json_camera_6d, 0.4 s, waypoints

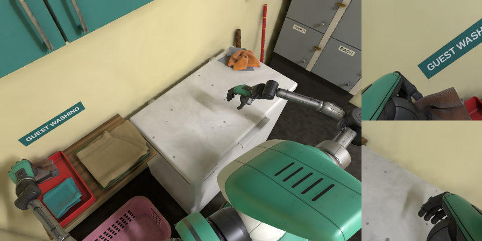R 264 -86 1141, -14 54 83, -62 -70 36, 49, tips 15 15 124, 21 79 125, 4 79 125, -13 80 122, -28 82 110. L -611 196 954, -27 17 95, 60 80 3, 3, tips 15 -33 125, 16 -58 126, 7 -44 70, -10 -41 63, -21 -39 57. Base. Camera 1906, -4 -56 -83
{"right": {"position": [0.264, -0.086, 1.141], "rotation": [-0.773, 0.464, -0.432, -0.619, -0.700, 0.356], "gripper": 0.049, "thumb": [0.015, 0.015, 0.124], "index": [0.021, 0.079, 0.125], "middle": [0.004, 0.079, 0.125], "ring": [-0.013, 0.080, 0.122], "little": [-0.028, 0.082, 0.110]}, "left": {"position": [-0.611, 0.196, 0.954], "rotation": [0.751, -0.582, 0.314, 0.604, 0.796, 0.030], "gripper": 0.003, "thumb": [0.015, -0.033, 0.125], "index": [0.016, -0.058, 0.126], "middle": [0.007, -0.044, 0.070], "ring": [-0.010, -0.041, 0.063], "little": [-0.021, -0.039, 0.057]}, "base": [0.000, 0.000, 0.000]}

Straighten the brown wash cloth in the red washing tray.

{"right": {"position": [0.265, -0.086, 1.141], "rotation": [-0.773, 0.463, -0.432, -0.619, -0.700, 0.356], "gripper": 0.049, "thumb": [0.015, 0.015, 0.124], "index": [0.021, 0.079, 0.125], "middle": [0.004, 0.079, 0.125], "ring": [-0.013, 0.080, 0.122], "little": [-0.028, 0.081, 0.109]}, "left": {"position": [-0.612, 0.194, 0.955], "rotation": [0.751, -0.582, 0.313, 0.603, 0.797, 0.034], "gripper": 0.000, "thumb": [0.016, -0.043, 0.123], "index": [0.017, -0.050, 0.124], "middle": [0.006, -0.044, 0.071], "ring": [-0.010, -0.041, 0.064], "little": [-0.021, -0.039, 0.057]}, "base": [0.000, 0.000, 0.000]}
